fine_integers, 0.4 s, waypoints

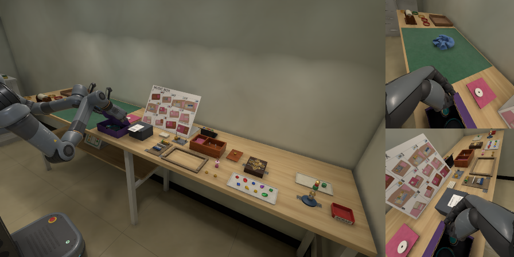R 630 -92 137, 52 52 -68, 37 -85 -37, 0, tips 17 36 124, 24 52 125, 6 52 124, -13 49 121. L 601 88 138, 66 -32 -68, -7 -93 37, 0, tips 17 -36 124, 24 -53 125, 6 -53 124, -13 -50 121. Base. Camera -16 -1135 670, 72 53 -45, 62 -78 7
63005,-9184,13728,-24782,-3277,-8650,0,1684,3571,12370,2387,5151,12473,560,5232,12382,-1276,4924,12106,60064,8771,13806,25768,1019,9929,0,1729,-3628,12402,2396,-5265,12507,560,-5292,12402,-1279,-4958,12131,0,0,0

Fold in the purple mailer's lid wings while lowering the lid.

61165,-9453,11299,-23319,-4670,-12182,0,1803,5156,11781,2294,4235,12096,560,4992,12291,-1302,4702,12071,58227,8189,11387,24870,-733,13487,0,1970,-5281,11850,2295,-4334,12152,560,-4850,12294,-1274,-4788,12065,3,0,-4
